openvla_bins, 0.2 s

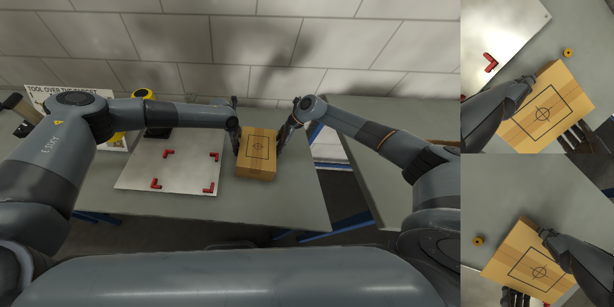R 158 -72 697, -91 16 39, 38 71 59, 30, tips 57 104 73, 34 145 93, 6 156 97, -22 147 93. L 101 -55 680, 90 34 27, 40 -41 -82, 30, tips 57 -104 73, 34 -145 93, 6 -156 98, -22 -147 94. Base. Head -2 55. Camera 658, 0 -57 -82

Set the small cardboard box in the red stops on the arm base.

128 127 127 128 128 128 39 128 128 128 128 127 127 128 128 128 128 128 128 128 128 128 128 128 128 41 129 128 129 128 128 128 128 130 130 128 128 128 128 128 128 128 128
